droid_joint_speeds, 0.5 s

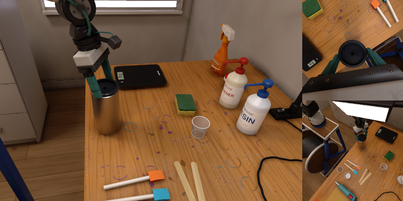R joints 80 22 114 -15 33 -135, 303 -599 176, -10 -22 -97, -92 40 0, 83. Camera -246 -596 559, 75 -21 -63, -21 -97 6

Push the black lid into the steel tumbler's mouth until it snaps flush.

[0.00, 0.02, 0.00, -0.01, -0.01, 0.01, 0.14]
